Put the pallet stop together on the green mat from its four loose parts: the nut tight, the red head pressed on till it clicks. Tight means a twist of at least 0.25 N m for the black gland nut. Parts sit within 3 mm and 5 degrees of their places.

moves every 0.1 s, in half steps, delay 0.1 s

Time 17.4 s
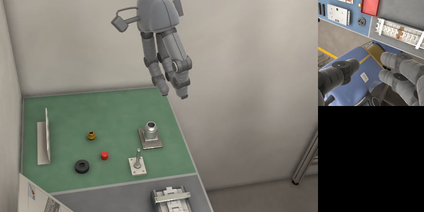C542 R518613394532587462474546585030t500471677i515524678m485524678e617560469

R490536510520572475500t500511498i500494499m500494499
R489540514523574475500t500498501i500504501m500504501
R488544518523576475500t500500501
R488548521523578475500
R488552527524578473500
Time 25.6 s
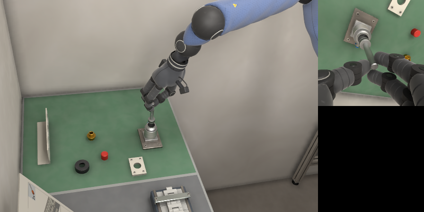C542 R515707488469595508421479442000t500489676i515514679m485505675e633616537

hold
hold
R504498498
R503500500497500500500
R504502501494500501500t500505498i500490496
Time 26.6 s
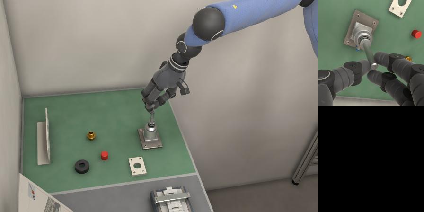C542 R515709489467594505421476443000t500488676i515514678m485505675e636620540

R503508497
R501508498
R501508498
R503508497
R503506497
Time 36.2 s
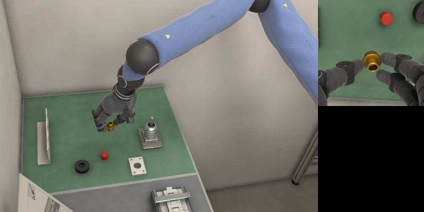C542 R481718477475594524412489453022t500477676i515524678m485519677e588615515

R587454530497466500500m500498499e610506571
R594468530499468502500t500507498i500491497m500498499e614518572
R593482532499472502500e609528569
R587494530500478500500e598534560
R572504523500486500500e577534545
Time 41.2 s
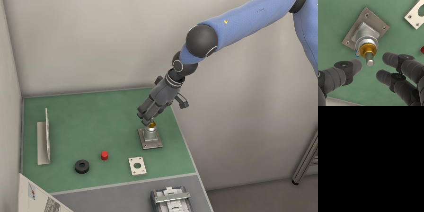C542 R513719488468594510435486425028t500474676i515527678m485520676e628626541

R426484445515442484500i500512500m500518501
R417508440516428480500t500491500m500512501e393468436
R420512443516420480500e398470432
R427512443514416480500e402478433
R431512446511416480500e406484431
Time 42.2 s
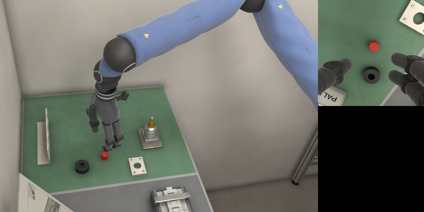C542 R473722459494600502567506426059t500458676i515541678m485540678e579610503

R432530447499440492500
R454540465498460496500e439546461
R480546484498480499500e461556497
R497538497
R501520498
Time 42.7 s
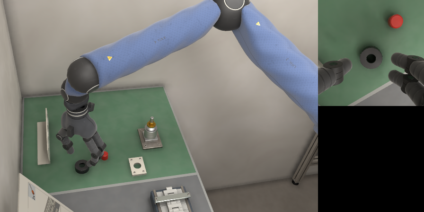C542 R460733450501600500591499459059t500458676i515541678m485540678e561616486

R504506495
hold
hold
hold
R501498498
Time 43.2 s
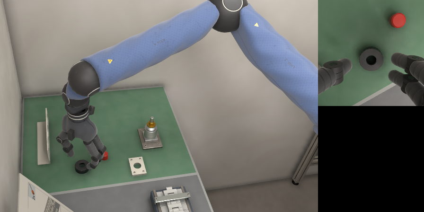C542 R460735450500600500591500459059t500458676i515541678m485540678e560618487

hold
R501498498
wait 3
R501504498t500501500i500499500
R500512497t500507499i500494499m500495499
R500522497t500503500i500497500m500497500
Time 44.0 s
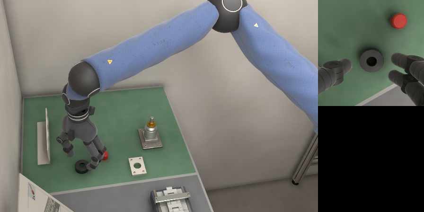C542 R460736450500600500591500459059t500459676i515540678m485540678e560619488

R498526496t500506499i500495499m500494499
R501524496t500515497i500488498m500487498
R501520496t500503500i500498500m500498500
R501512498t500496501i500502501m500503501
R501506498t500491503i500506502m500506502
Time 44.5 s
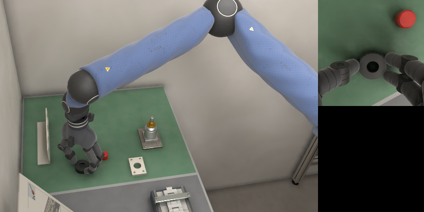C542 R459743450500600500591500459041t500469675i515532677m485532677e558623488

Rt500494501
Rt500498500i500501500m500501500
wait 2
Rt500504500i500496500m500496500
Rt500512500i500489500m500489500
Rt500501500i500499500m500499500
Rt500507499i500494499m500494499
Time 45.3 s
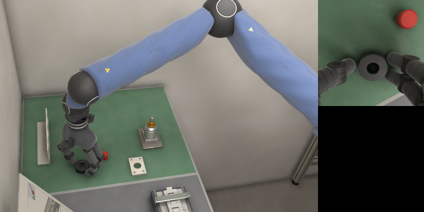C542 R459744450500600500591500459044t500466676i515532678m485533678e558624488

Rt500516494i500488496m500487496
Rt500527491i500479494m500479494
Rt500525491i500480494m500479494
R503484497t500525491i500480494m500479494
R504468498i500480494
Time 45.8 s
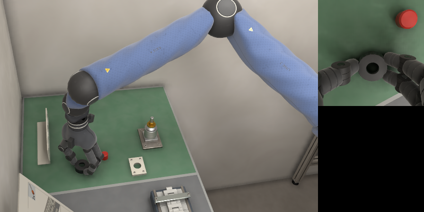C542 R459744450500600500591500459036t500471676i515528677m485529678e558624488

R509442502
R518424510500494500500m500479493
R541426526500468500500e543448514
R564438542500438500500
R573450547500418500500
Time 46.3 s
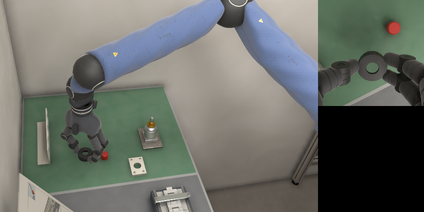C542 R464729453500600500595500469035t500471676i515528677m485529678e565614491

R571460545498408499500
R567464542500404497500e561450517
R564466539501404498500e559448510
R561466537501404498500e558454508
R561466537498404499500e558458508
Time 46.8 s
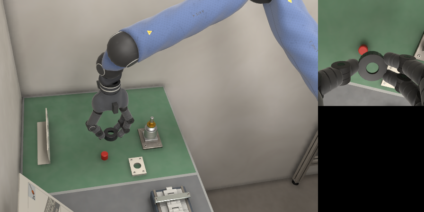C542 R483719465499600500585500552035t500471676i515528677m485529678e585598498

R559468538498406499500e558460508
R559470538500408500500e556462507
R562476538500412500500e557472513
R564482539500414497500e557492531
R568492543500420497500e556512551
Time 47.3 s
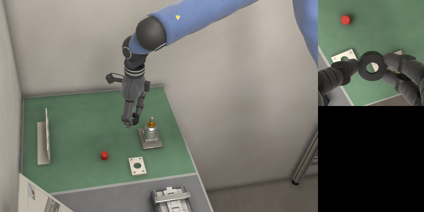C542 R499711476499600500513500599035t500471676i515528677m485529678e603587501

R571504545500426500500e559524561
R558520537500446500500e542538560
R533536519501476498500e509554552
R512540504500494497500e488552540
R501526498e486540527
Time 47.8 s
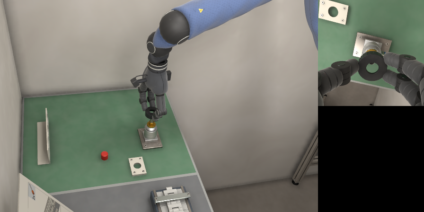C542 R515715487499600500458500591035t500471676i515528677m485529678e617594516

R503510497501500498500e490524515
hold
hold
hold
hold
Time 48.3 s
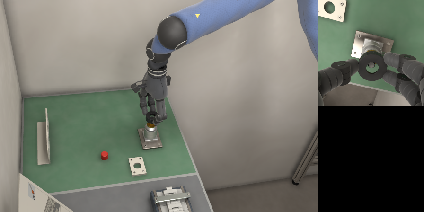C542 R515719487500600500458500591035t500471676i515528677m485529678e615599519

hold
hold
R500496497
hold
hold
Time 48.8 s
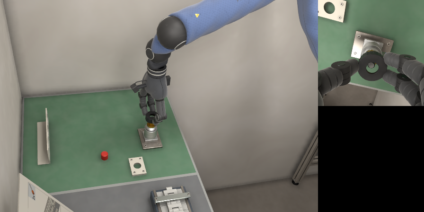C542 R515719487500600500458500591035t500471676i515528677m485529678e615599519

hold
R501500496502500501500
R502504494504500501500e492516509
R502508494504500501500e490524515
R501508496e492526516
R501508496e491522514
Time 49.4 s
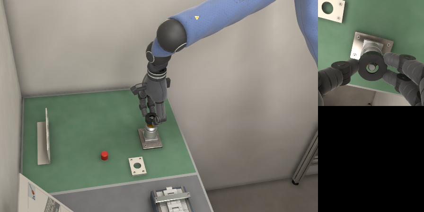C542 R515721487500600502458498591035t500471676i515528677m485529678e614601521

R500508497e494516508
R501508498e493512505
R503508497
R503506497
R501508498e496522512
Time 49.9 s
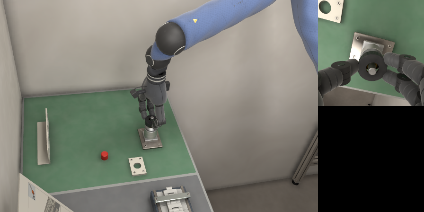C542 R515724486500600502458498591035t500471676i515528677m485529678e613604522

R501506498e493530518
R501506498e493530518
R503506497e494522513
Re495514506
hold
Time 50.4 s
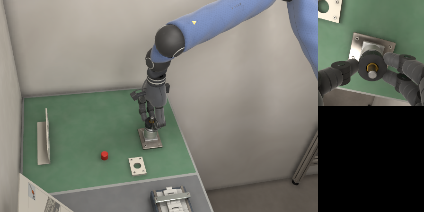C542 R515726487500600502458498591035t500471676i515528677m485529678e612610526

hold
hold
R500500497500522500500
R500500497500546500500
R500500497500570500500
R500500497500588500500e492518506
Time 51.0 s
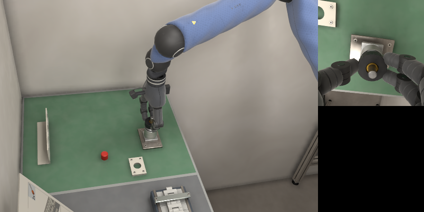C542 R515726487500600503474497596035t500471676i515528677m485529678e612611526

R498500496500596500500
R498500496500598500500
R498500499500598500500e496524512
R498500499500596500500
R498500499500596500500e500522513
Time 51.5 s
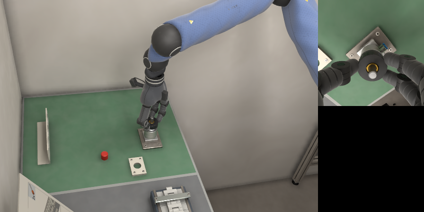C542 R514726487502600502558498582035t500471676i515528677m485529678e610615528

R498500499499598502500
R500500497500598503500e501522514
R500500497502598501500
R498500499500596500500
R498500499500596500500e503522513
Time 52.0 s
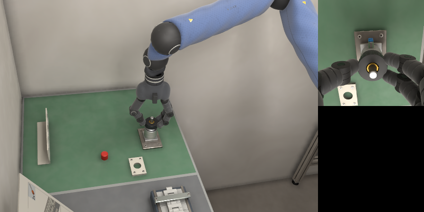C542 R514726487501600500600499503035t500471676i515528677m485529678e610620531

R500500497502598501500
R500500497502598501500e504518511
R500500497502596501500
R500500497502596501500
R500500497502594501500e502518510
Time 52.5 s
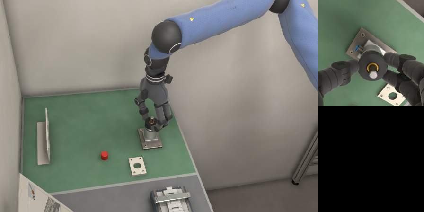C542 R515727488501600499564499423035t500471676i515528678m485529678e611625534

R500500497502594501500
R500500497502594501500e502514507
R500500497500592500500
R500500497500590500500e501492496
R500500497503590500500e502480491
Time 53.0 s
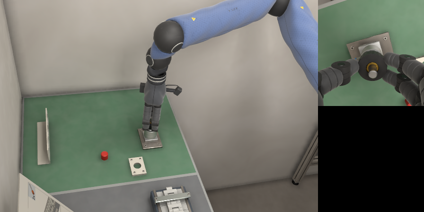C542 R515727488499600499480499402035t500471676i515528677m485529677e612628536

R500498497503590500500
R500500497500592500500e499510504
R500500497500594500500
R500498497503594500500
R500500497501592498500e494506501
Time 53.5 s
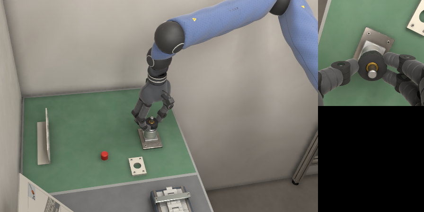C542 R515727487499600500413499451035t500470676i515528677m485529677e612627535

R500500497501590498500e499482492
R500500497501590498500e496486492
R500500497500588500500e500480490
R500500497500582500500e502482491
R500498497500558500500
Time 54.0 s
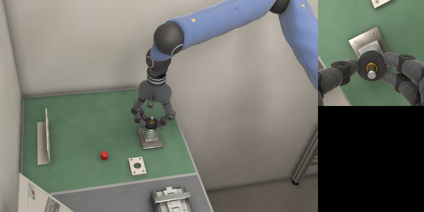C542 R515727487500600500406500534035t500470676i515528677m485528677e612623534

R500498497500526500500
hold
hold
R503496497
hold
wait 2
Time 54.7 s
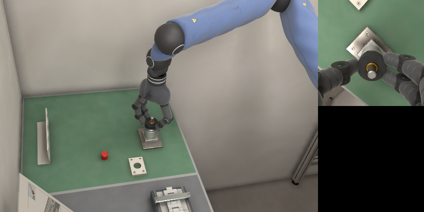C542 R515727487499600500418499557035t500470676i515528677m485528677e612623533

R500498497500496500500t500520493i500484495m500483495
R500500497500486500500t500508498i500494499m500494499
R501500498501464498500t500499500i500501500m500501500
R501500498501442498500t500498500i500502500m500502500e497496497
R501500498498424499500t500497500i500503500m500503500
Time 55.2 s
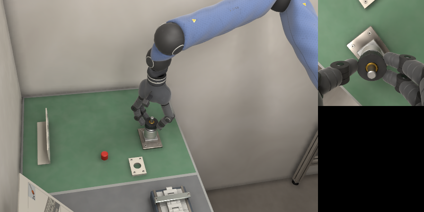C542 R515727487500600501406499534040t500468676i515529678m485530678e612622533

R503498500498412499500t500497500i500504500m500504500e503492497
R503498500500408500500t500495500i500506500m500506500
R501496498500408500500m500504500e502488494
R501496498500406500500
R500496497499406502500e502488494
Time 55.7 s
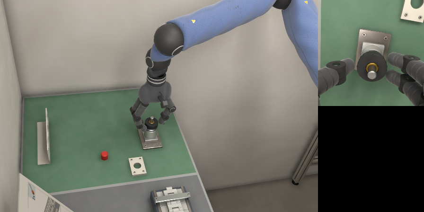C542 R515727487500600500409500458050t500463676i515535678m485536678e612619531

R498498499499408502500m500501500
R500496500500408500500e498488493
R501498498500406500500
R500498497500406500500e501486493
R501498498500408500500
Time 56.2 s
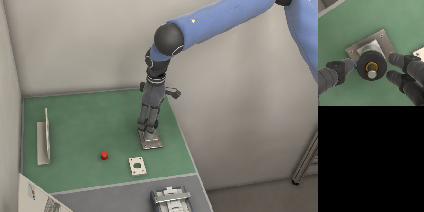C542 R515727488500600500477500403052t500462676i515536678m485536678e613615529

R500496497500408500500e498486490
R500498497500406500500
R500498497499406502500e498486490
R500498497499408502500
R501496496500408500500
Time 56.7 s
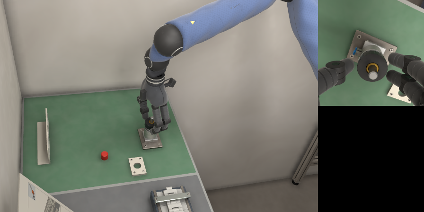C542 R514728488500600500561500421052t500462676i515536678m485537678e612610526

R499496494500406500500e497484487
R499498494499404502500
R501498496499402502500e500482487
R503498497499402502500
R501496496502402501500
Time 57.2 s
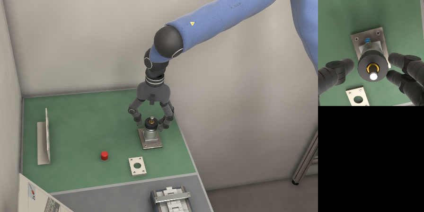C542 R514728487500600500600500501052t500462676i515536678m485537678e612605522

R503498497500404500500e497480485
R503498497500404500500
R504496495499404502500
R504496495499406502500
R503496497500408500500e498498496
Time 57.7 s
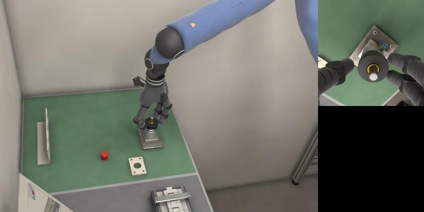C542 R515728487500600500552500586052t500462676i515536678m485537678e612598517

R503498497500408500500e497504500
R503498497500412500500e499528523
R503498497499418502500e499558546
R503500500500446500500e498556540
R500498500500478500500
